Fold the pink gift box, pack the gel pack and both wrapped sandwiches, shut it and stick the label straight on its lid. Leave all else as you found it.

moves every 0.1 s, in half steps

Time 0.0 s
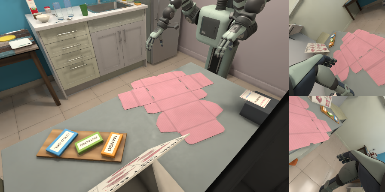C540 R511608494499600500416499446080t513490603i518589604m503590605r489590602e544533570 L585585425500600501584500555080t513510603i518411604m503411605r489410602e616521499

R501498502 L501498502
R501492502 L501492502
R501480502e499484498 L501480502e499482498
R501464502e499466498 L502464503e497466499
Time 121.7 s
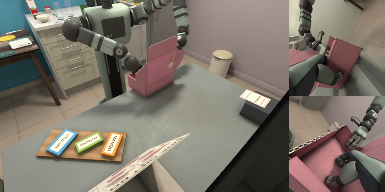C540 R499635428505600494578499562047t513512604i517572605m503570605r490571603e416560432 L525631452499593462578524557009t515467603i519446605m503446606r489445602e540536519

hold
hold
hold
hold
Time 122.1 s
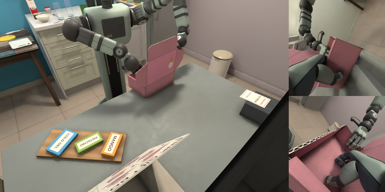C540 R499635428505600494578499562047t513512604i517572605m503570605r490571603e416560432 L525630452499592462578524557008t515467603i519446605m503446606r489446602e540536519

hold
hold
L497496499t502475487i498512495m500508498r501504499
L496496500495500496500
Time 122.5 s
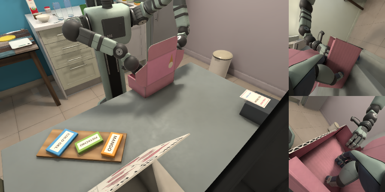C540 R499635428505600494578499562047t513512604i517572605m503570605r490571603e416560432 L525631452499592462578524557006t515466603i518448604m503448605r489447602e540536519

L496494500487500489500
L493494499481498483500
L490494499477498479500
L492492498479500482500
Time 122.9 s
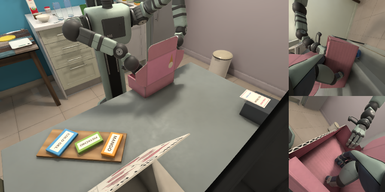C540 R499635428505600494578500562047t513511604i517571605m503570605r490571603e416560432 L525631452511587451581521555005t515466603i517449604m503449606r490448602e540535519

L492492498485500490500
L494494497492500493500
hold
hold
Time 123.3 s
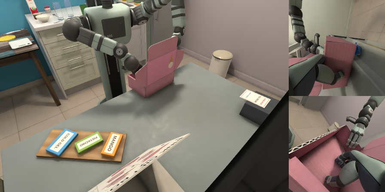C540 R499635428505600494578500562047t513511604i517571605m503570605r490571603e416560432 L525630452516583446582519554005t516467603i517449604m503449606r490448602e540535519

L495496498t500476488i500509497m501504498
L495500498t499478489i500508498
L495506498t499479490i500507498m500503498
L495510498t499480491i500506498
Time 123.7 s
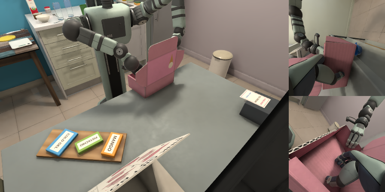C540 R499635428505600494578500562047t513511604i517571605m503570605r490571603e416560432 L525631452516583446582520554005t516467603i517449604m503449606r490448602e540535519

L495518498t499481491r500502500
L497524499t499481491i500505498
L497532499500502500500t500482492i500506498m501506497
L498538501
